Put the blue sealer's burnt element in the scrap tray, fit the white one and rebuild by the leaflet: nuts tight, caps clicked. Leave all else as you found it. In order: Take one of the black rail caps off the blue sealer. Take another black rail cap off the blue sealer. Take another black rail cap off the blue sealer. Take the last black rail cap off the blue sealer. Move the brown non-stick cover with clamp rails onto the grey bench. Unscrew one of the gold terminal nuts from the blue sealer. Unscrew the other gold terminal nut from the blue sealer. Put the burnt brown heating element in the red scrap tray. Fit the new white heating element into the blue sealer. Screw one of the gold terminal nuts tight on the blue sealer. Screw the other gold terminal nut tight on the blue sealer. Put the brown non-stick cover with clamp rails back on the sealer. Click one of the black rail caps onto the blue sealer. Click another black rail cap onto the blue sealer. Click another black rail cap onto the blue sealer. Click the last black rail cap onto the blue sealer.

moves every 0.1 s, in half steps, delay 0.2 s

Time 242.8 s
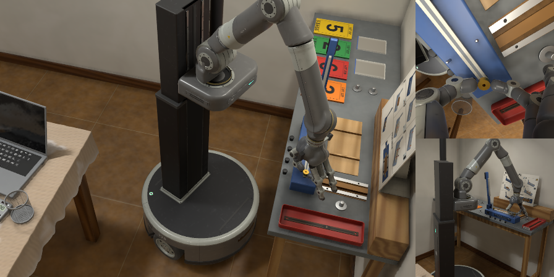C547 R599854538500600499571500429022t500475657i530611667m500521660r470608669e559707585

R500500500502386501500i500505496r500505496
R500500500502396501500t500505500i500506495m500496500r500506495
R500500500500436500500m500495500
Rt500501500m500495500
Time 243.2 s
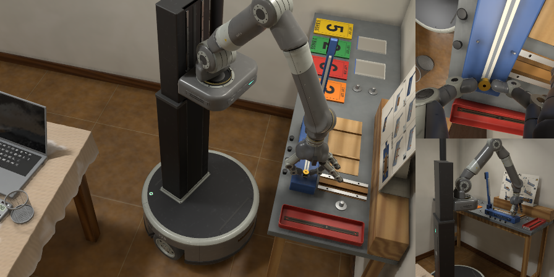C547 R599854539500600499600500509023t500475657i530620661m500521660r470620661e553707579

Rt500500499m500498498
Rt500504498i500495504m500493496r500497503
Rt500508496i500493506m500489493r500493506
Ri500493506m500488494r500491508
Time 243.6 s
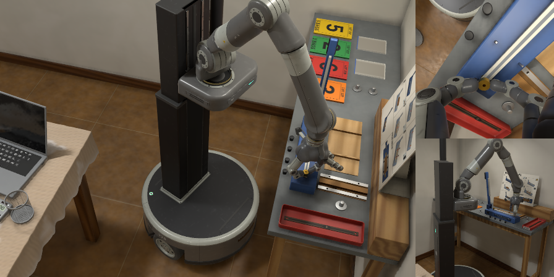C547 R599854539500600499593500537018t500477658i530625657m500518660r470625657e551707577

R500500500500510500500t500508496i500492506m500488494r500492506
R500498500500550500500i500492506r500492506
R500498500500592500500t500508497i500492506r500493505
R500498500500612500500i500492505
